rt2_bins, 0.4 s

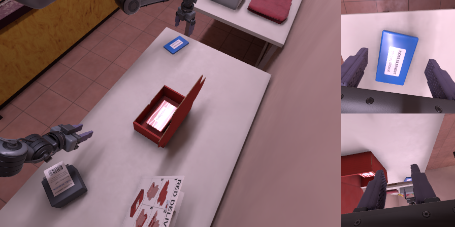R 248 -259 959, 0 71 -71, -100 0 0, 42. L 231 570 903, 0 0 -100, 98 -18 0, 94. Base. Camera 655 -398 1732, -19 45 -87, 85 53 9

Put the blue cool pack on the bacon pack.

0 128 128 128 128 128 128 142 122 96 83 128 129 121 0 128 128 128
